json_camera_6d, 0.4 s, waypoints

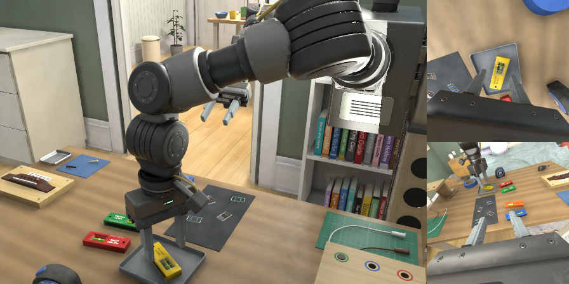R 5 -61 957, -38 74 -56, -91 -18 38, 50. L -85 184 668, 0 90 43, -82 24 -51, 50. Camera 1280, 0 -90 -43
{"right": {"position": [0.005, -0.061, 0.957], "rotation": [-0.180, -0.649, -0.739, -0.907, -0.182, 0.381], "gripper": 0.050}, "left": {"position": [-0.085, 0.184, 0.668], "rotation": [0.567, 0.354, -0.744, -0.824, 0.245, -0.511], "gripper": 0.050}}

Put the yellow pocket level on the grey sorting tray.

{"right": {"position": [0.006, -0.062, 0.957], "rotation": [-0.174, -0.651, -0.739, -0.909, -0.182, 0.375], "gripper": 0.050}, "left": {"position": [-0.076, 0.124, 0.659], "rotation": [0.567, 0.353, -0.745, -0.824, 0.238, -0.514], "gripper": 0.050}}
